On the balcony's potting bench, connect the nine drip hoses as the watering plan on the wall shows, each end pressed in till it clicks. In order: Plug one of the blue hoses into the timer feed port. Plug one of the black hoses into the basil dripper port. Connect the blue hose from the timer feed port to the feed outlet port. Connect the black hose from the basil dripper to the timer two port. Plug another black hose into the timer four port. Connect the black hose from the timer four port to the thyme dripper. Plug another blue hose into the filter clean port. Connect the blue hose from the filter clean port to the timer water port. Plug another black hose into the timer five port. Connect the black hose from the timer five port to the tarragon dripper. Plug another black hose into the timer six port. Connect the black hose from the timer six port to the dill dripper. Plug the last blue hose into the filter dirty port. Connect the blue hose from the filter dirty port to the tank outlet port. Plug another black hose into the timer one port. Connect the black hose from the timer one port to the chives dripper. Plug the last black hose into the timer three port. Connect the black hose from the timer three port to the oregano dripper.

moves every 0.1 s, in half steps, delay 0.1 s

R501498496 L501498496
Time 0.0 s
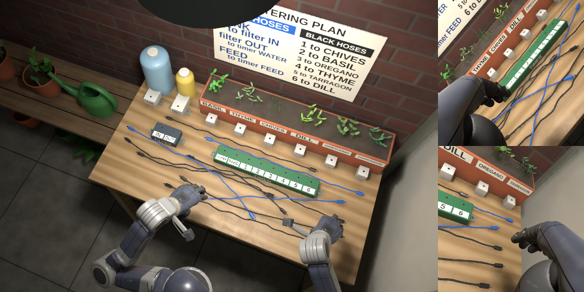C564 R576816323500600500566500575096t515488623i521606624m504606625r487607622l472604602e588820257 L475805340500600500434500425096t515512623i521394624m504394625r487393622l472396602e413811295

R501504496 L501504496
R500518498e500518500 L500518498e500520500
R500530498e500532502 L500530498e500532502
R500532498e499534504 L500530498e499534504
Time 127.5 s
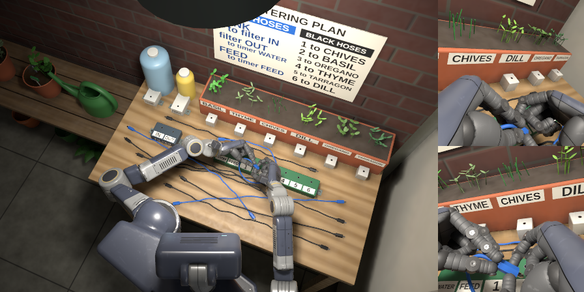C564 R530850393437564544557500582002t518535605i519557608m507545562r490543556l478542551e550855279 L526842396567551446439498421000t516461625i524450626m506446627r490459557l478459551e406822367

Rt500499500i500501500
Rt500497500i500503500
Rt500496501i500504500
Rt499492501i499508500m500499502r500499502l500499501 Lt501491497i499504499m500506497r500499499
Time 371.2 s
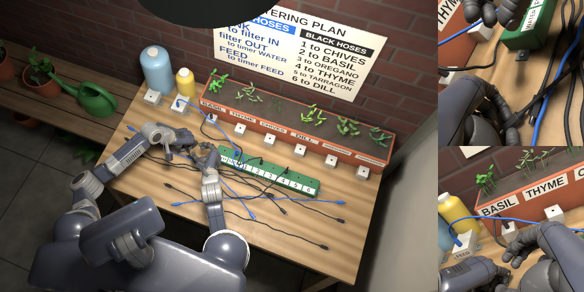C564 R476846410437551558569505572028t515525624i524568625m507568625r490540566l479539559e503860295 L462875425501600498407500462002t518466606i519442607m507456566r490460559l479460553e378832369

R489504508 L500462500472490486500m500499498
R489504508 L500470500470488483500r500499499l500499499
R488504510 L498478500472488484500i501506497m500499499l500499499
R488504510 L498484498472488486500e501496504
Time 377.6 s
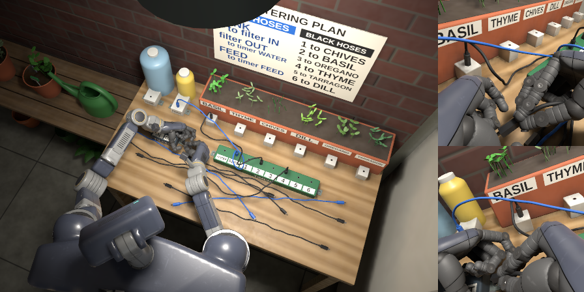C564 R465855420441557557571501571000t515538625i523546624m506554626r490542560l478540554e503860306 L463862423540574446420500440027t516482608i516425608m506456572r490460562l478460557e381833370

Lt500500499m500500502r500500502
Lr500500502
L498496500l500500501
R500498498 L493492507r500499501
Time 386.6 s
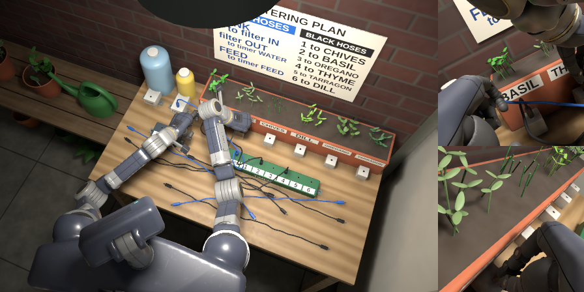C564 R518854442501598518600500496000t514538625i522545624m506556626r490542560l479540555e505827361 L473844435539588528466542416026t516482606i516425608m506456574r490460566l478461559e380840362

hold
hold
R497510504t502509498i501501501m500493498l500500499
R497512506t503510497r500500499
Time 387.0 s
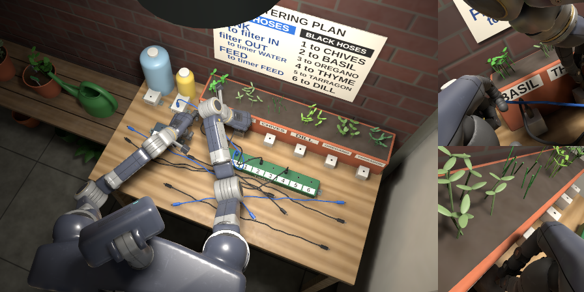C564 R518854443501598518600500496000t513538625i522545624m506556626r490542560l479540555e504826362 L473844435539588528465542416026t516482606i516425608m506456574r490460566l478461559e380840362

R495516503m500493497r500500498l500500498
R496520501i499499500m500492497l500501498
Rr500501498
hold
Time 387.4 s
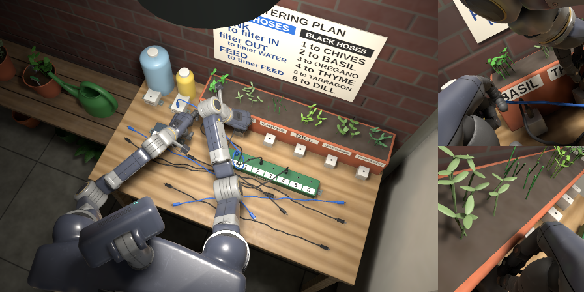C564 R517854444501598518600499496000t514539625i523547625m506557627r490542559l478541553e504826362 L473844435539588528466542416026t516482606i516425608m506456574r490460566l478461559e380840362

hold
hold
hold
hold
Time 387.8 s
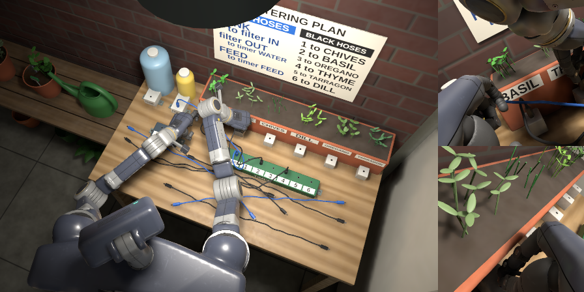C564 R517854445501598518600500496000t514538625i522546624m506557627r490543558l478541552e504826362 L473844435539588528466542416026t516482606i516425608m506456574r490460566l478461559e380840362

R501522496
R501530494
R503538492
R505544493
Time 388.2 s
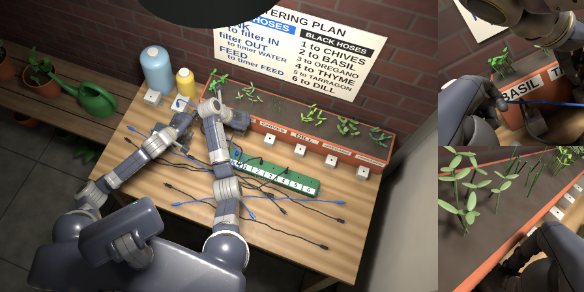C564 R517855444501598519600500496000t514538625i522545624m506557627r490543558l478541552e504826362 L472844435539588528466542416026t516482606i516425608m506456574r490460566l478461559e380840362

R505542495
R504528499
hold
hold
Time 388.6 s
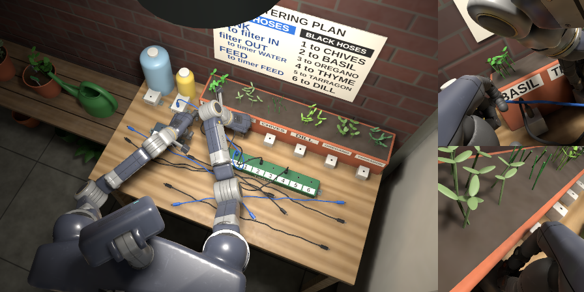C564 R518859444501598518600500496000t516537625i522545624m506557627r490543558l478541552e504828361 L473845435539588527465542416026t516482606i516425608m506456574r490460566l478461559e380840362

R499510496
hold
R499508496
R498500498
R500490498
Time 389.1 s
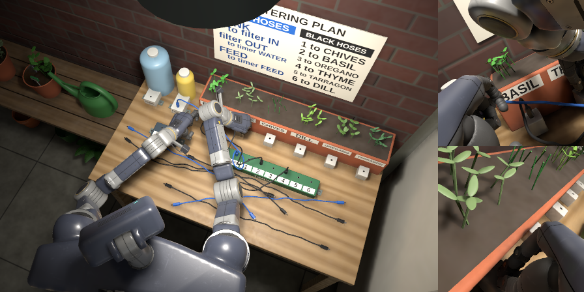C564 R518859444501598518600500496000t516537625i522546624m506557627r490543558l478541552e504828360 L473844435539588528466542416026t516482606i516425608m506456574r490460566l478461559e380840362

R500490498
hold
hold
hold
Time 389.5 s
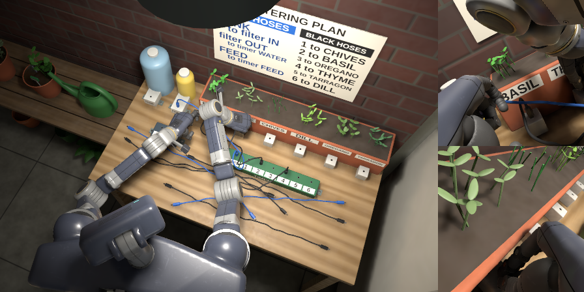C564 R518859444500598517600500496000t516536625i522546624m507557627r490543558l478541552e504828361 L473845435539588527465542416026t516482606i516425608m506456574r490460566l478461559e380840362

Lt500499500i500501500
R500498498500500500500t500510497i501502500m500493496 Lt501495500i501505500
R500500498t500501498i502510502m500500497r500498503l501498502
Rt500493499i503518502m500508498r500499503l500499503 Li500503500
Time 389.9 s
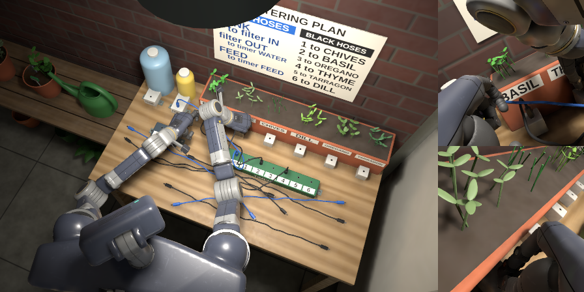C564 R518858444501598518600500496000t515536625i523546624m507557627r490543558l478541552e504828361 L473844435539588528466542416024t516480606i517427608m506456574r490460566l478461559e380840362

Rt500491499i501516501m500509499r500498507l500498506
Rt499490500i500517500m499509500 Lt500503500i500501500
R504494501500500500500t500495500i500513499m500504500r500499505l501499504 L500494498t500501499i501503499m500500498r500500498l501500499
R504472501i501511499 L502476500t500501500i500501500m499500500r500500501l501500500
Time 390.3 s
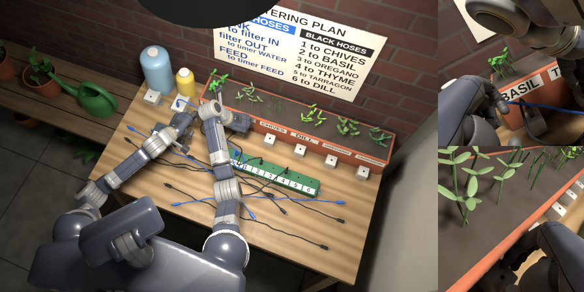C564 R517858444501598517600500496020t515528624i523560625m507566625r490540564l478539558e504828361 L472844435539588528466542416019t517477606i517430608m506456574r490460566l478461559e380840362

R503446496i501508499 L502456498t500498500i500501500m500500498r500500499l500499499
R500424486i502507500e510480514 L502450498i499498501m500500501r500500501l500500501
R492414472500498500500i502505501e513484510 L500454498
R483422455502488500500i501500501 L501472496i500499500
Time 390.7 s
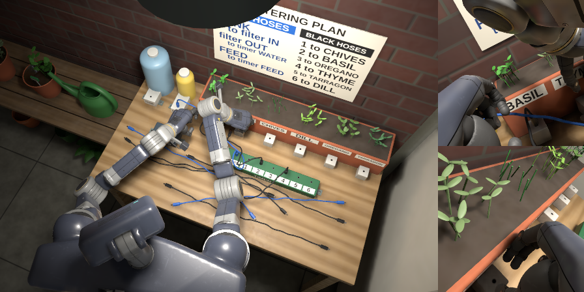C564 R517849442501598518600500496028t515526624i523570624m507567625r490540566l479539560e505825362 L473837435539588528466542416018t517477606i517431608m506456573r490460565l479461559e380837366

R478436442506478503500i500496501
R479460438508470503500i499495500
R479478440508468503500
R480486444508466503500
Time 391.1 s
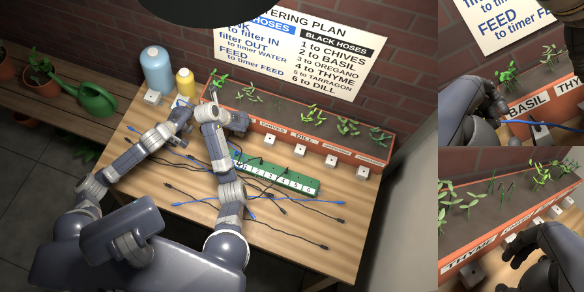C564 R513835432496598522599501511027t515526624i524569625m507567625r490540566l479539560e509831358 L473833435539588528465542416018t517476606i517430608m506456574r490460566l479461560e380835367

R480486446510466502500
R480486446510466503500
R480484444510466503500
R480484444510468503500
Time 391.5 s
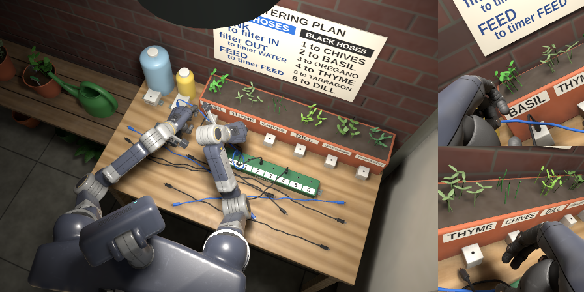C564 R508832420488596527593502536026t515526624i524567625m507567625r490540566l479539560e511840349 L473833435539588528465542416018t517476606i517430608m506456574r490460566l479461560e380835367

R482486449510468503500
R484488457508474503500
R489492468504480501500
R493496483502488500500
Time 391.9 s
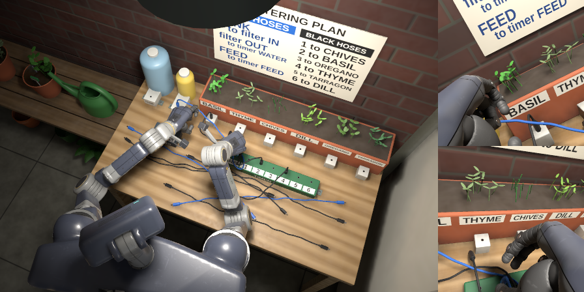C564 R504828409479593530582500557026t515526624i524567625m507567625r490540566l479539560e513846341 L473833435539588528465542416018t517476606i517430608m506456574r490460566l479461560e380835367

hold
hold
hold
hold
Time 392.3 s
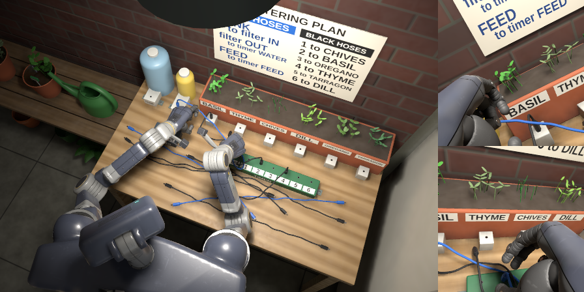C564 R503828407477593530579500561026t515526624i524567625m507567625r490540566l479539560e513847340 L473833435539588528465542416018t517476606i517430608m506456574r490460566l479461560e380835367

hold
Rt500496501i500505502m499496498
Rt500485502i498518503m498484486
Rt500472501i495530501m499479470
Rt500468498i494531497m500482459
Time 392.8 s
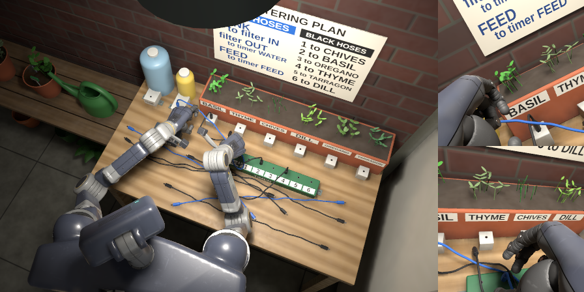C564 R503828407477593529579500561036t515517626i523580628m505556616r490540566l479539560e513847340 L473833435539588528465542416018t517476606i517430608m506456574r490460566l479461560e380835367

Rt500476496i494520495m501492466
Rt500487497i496509497m501498483
Rm501499494
Rm500500497
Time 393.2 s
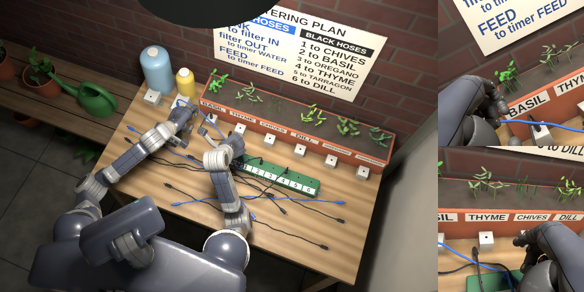C564 R503828407477593529579500561070t515488623i516604624m506543577r490540566l479539560e513847340 L473833435539588528465542416018t517476606i517430608m506456574r490460566l479461560e380835367

hold
R500500500500502500500t500509501i500496501m500501498 L494498497t500497500i500503500
R500508510498512500500t500516501i500489501 L475500494497496504500t500498499i500502499m500500499r500500499l500500499
R503516523496524499500t500515499i500489501 L449500492495494507500t500497500i500502500m500501500r500499500l500499500e473498492
R503522535494532499500t500512494i500486495 L427500489493492509500t500499500i500502500m500500499r500500499l500500499e462498486
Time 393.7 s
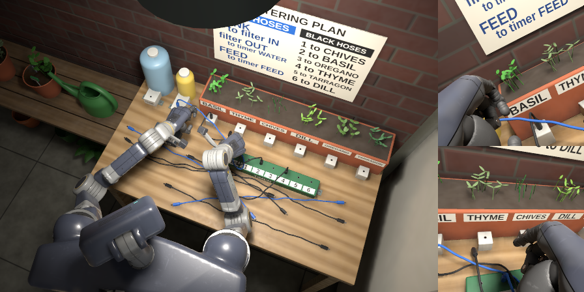C564 R503829408478593530581500558061t515496624i515600625m506544574r490540566l479539560e513847340 L470833435538588527466541415016t517475606i517432607m506456574r490460566l479461560e379836366

R502526541494536499500t500512486i499487487 L415502487491490509500i500501501m500500501r500500501l501500500e460502482
R502528541494536497500t501511485i501486483 L413504487489488508500t500499500i500502500m500500499r500500499e461502480
R504526541492536497500t501510489i501490488 L413502487488488510500i500499500m500500501r500500501
R506526541492538499500t501512495i501490495 L413502487488488512500
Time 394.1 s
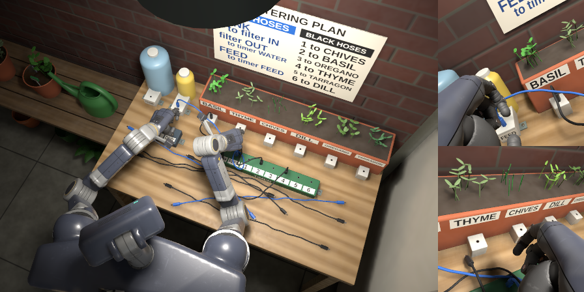C564 R504835417487595529594502535034t516514612i515581613m506544574r490540566l479539560e509844345 L452834432530592524471533410014t517473606i517433608m506457574r490460566l479461559e371836362

R506528541494538499500t501508498i501490499 L413502487488488510500i500499500
R506528541494536499500t501507499i501495500 L413502487490490511500
R504526541494536499500t500500499i500499499m500500499r500500498l500501499 L413502487490490511500e463492480
R506526541494536499500t499497500i500497500m499500500r499500500l500501500 L413502487488488510500t500501500e463488480
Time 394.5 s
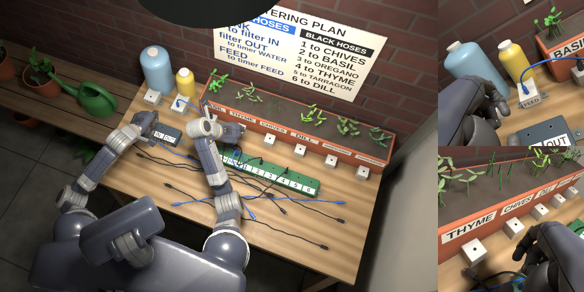C564 R505841427496596526600502507017t517524607i517569608m506544574r490540566l479539560e504837353 L432835429521596518477523406013t517473606i517432608m506457574r490460566l479461559e363837356

R506530539494536499500t500501500i500496500m500500501 L413502489488488510500e469490481
R507544535494532499500t500503500m500500501r500500501 L415502489490488511500e471492479
R504558527496524499500t501504500 L419502488490490511500
R502560512498514500500 L433500488491492509500
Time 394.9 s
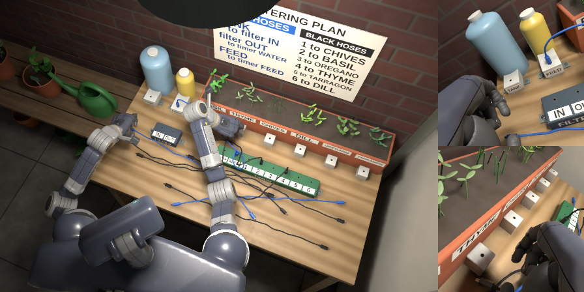C564 R507849436504598521598501480015t517525607i517566608m506543574r490540566l479540560e498828361 L413836426513599512484514402014t517473606i517432608m506457574r490460566l479461559e355835351

R504552501t500501499i500497499m500500499r500500499l500500499 L451500490493494507500
R503530496t500501500i500499500m500500499r500501500l500499500 L477500494
Rt500500499i500498499r500500499 L494500497500498502500
Rt500503499i500496499m500500497r500500498l500500498
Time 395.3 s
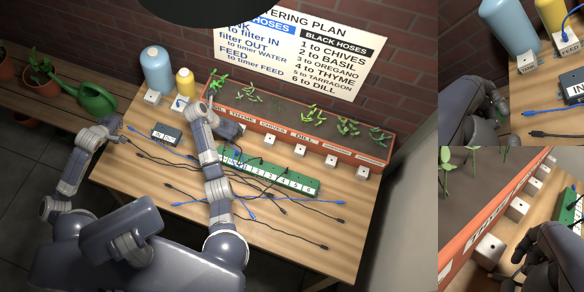C564 R507860438505598520596500473012t517527606i518565607m506543574r490540566l479539559e496827361 L401837424508599507488508401014t517473606i517432608m506457574r490460566l479461559e352834348

R502500498t500501500i500501500m500500501r499500500l501500500 L502498498
Rr500500501l500500501
Rl500500501
hold
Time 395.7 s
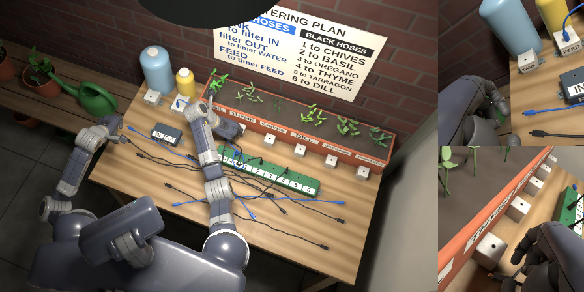C564 R507860438505598520596500474010t517529606i518565607m506543574r490540566l479539559e496827361 L401837425507599507488508401014t517473606i517432608m506457574r490460566l479461559e352834348

L503498496
L505498497
hold
L502498498
hold
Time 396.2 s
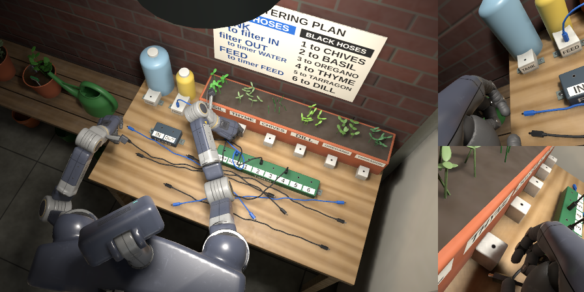C564 R507860438505598520596500474011t517529606i518565607m506543574r490540566l478539559e496827361 L401837424507599507488508401014t517473606i517432608m506457574r490460566l479461559e352834348

hold
R501514496
R501530496
R501534496500500498500
R501530496
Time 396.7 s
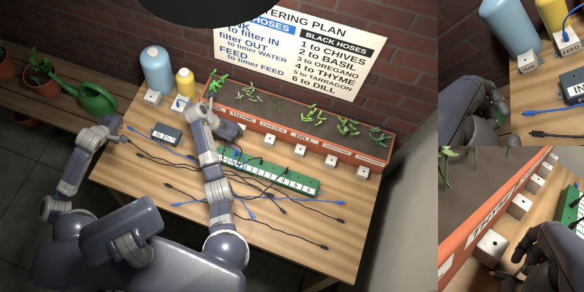C564 R507864438505598520596500474011t517529606i518565607m506543574r490540566l478539559e496828360 L401837425507599507488508401014t517473606i517432608m506457574r490460566l479461559e352834348

R501526496502500500500
R503522496
R502512498
hold
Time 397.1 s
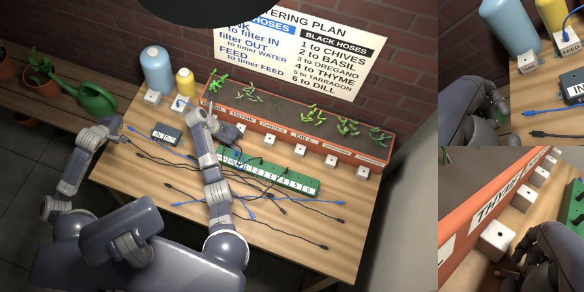C564 R507870438506598520596500474011t517529606i518565607m506543574r490540566l478539559e496830359 L401837425507599507488508401014t517473606i517432608m506457574r490460566l479461559e352834348

hold
hold
hold
R503500496t500505500i500495500
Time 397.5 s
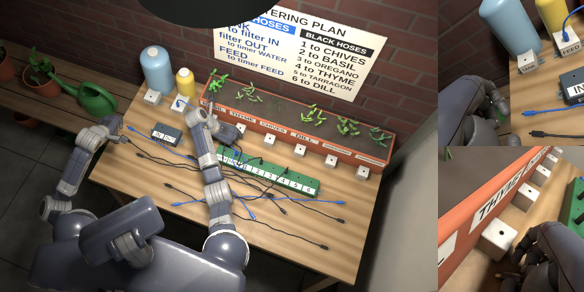C564 R507870438506598520596500474011t517529606i518565607m506543574r490540566l478539559e496830359 L401837425507599507488508401014t517473606i517432608m506457574r490460566l479461559e352834348

hold
hold
Ri500495500
hold
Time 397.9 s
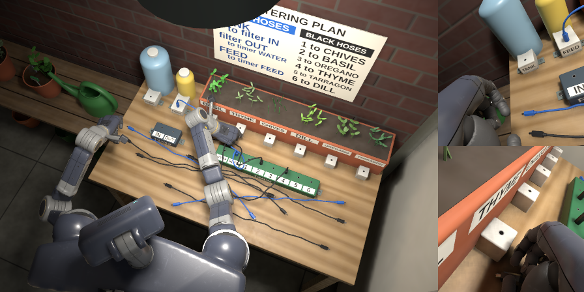C564 R507870438506598520596500474004t517533606i518561608m506543574r490540566l478539559e496830359 L401837425507599507488508401014t517473606i517432608m506457574r490460566l479461559e352834348

Rt500501500i500495500
Rt500502500i500495500
Rt501503500i501495500
Rt501503500i501495500
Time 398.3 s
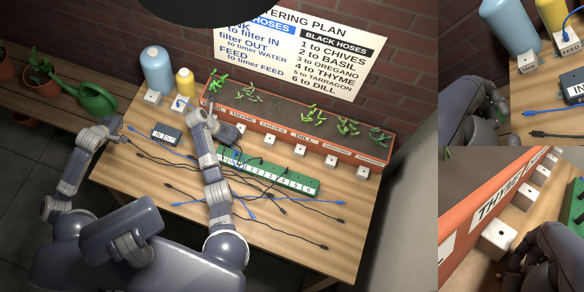C564 R507870438506598520596500473000t517535606i519555608m506543574r490540566l478539559e496830359 L401837425507599507488508401014t517473606i517432608m506457574r490460566l479461559e352834348

Rt500503500i501495499
Rt500503500i501495499
Rt499504500i500496499
Rt500504500i500497499
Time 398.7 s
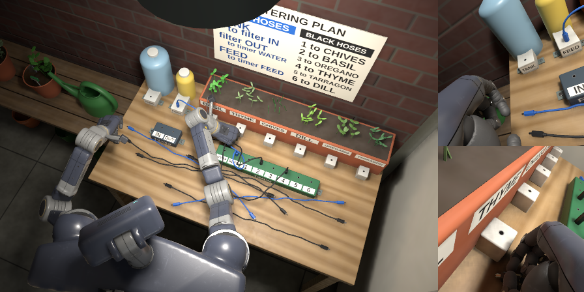C564 R507870438506598520596500474000t518538607i520551608m506543574r490540566l478539559e496830359 L401837425507599507488508401014t517473606i517432608m506457574r490460566l479461559e352834348

Rt500505500
Rt501506499
Rt500506499
Rt501506499
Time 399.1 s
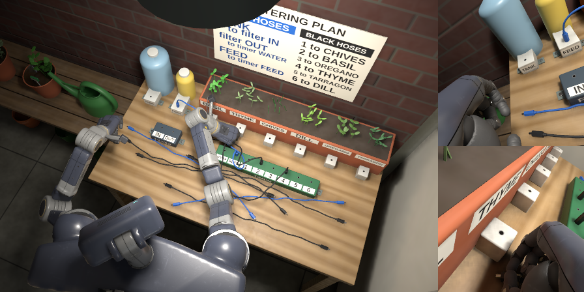C564 R507870438506598520596500474000t517540608i519551609m506543574r490540566l478539559e496830359 L401837425507599507488508401014t517473606i517432608m506457574r490460566l479461559e352834348

Rt501507499
Rt501504497i501496497m500500499r500500499
Rt501506495i501494495m500500497r500500497l501500497
hold
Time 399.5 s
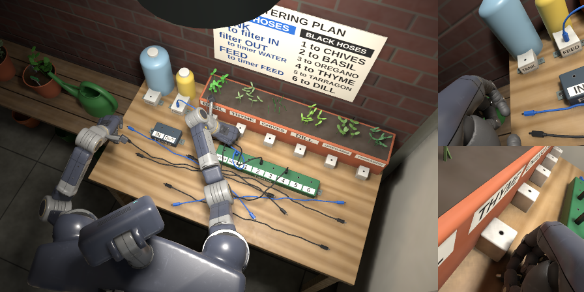C564 R507870438506598520596500474000t517541608i519552609m506543574r490540566l478539559e496830359 L401837425507599507488508401014t517473606i517432608m506457574r490460566l479461559e352834348

Rm500500497r500500497
Rt501506497i501494497m500500497r500500497l500500498
Rm500500497r500500497l500500498
Rm500500497r500500497l500501498
